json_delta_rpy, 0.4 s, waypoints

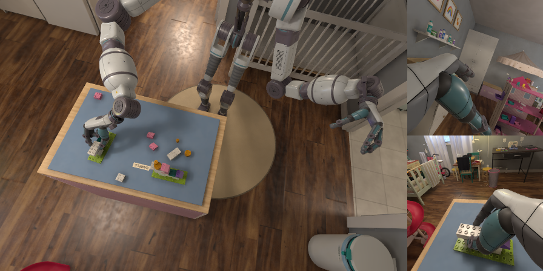R 906 -298 84, 58 6 -82, 13 -99 2, 13, tips 22 35 153, 23 82 155, 9 56 79. L 470 638 322, 79 -43 -43, -60 -69 -41, 119, tips 21 13 152, 30 -130 154, 6 -130 154. Base. Camera 1041 196 1022, -40 -8 -91, -43 90 11

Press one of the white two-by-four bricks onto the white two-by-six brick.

{"right": {"position": {"x": 0.9, "y": -0.5, "z": -13.2}, "rotation": {"roll": 0.0, "pitch": 0.2, "yaw": 0.5}, "grip": 0.00, "thumb": {"thumb_x": 2.8, "thumb_y": 29.8, "thumb_z": -10.2}, "index": {"index_x": 5.1, "index_y": -29.4, "index_z": -11.1}, "middle": {"middle_x": 0.0, "middle_y": 0.1, "middle_z": 0.0}}, "left": {"position": {"x": 0.3, "y": 0.3, "z": -0.6}}, "base": {"forward": 0.0, "left": 0.4, "turn_left": 0.0}}
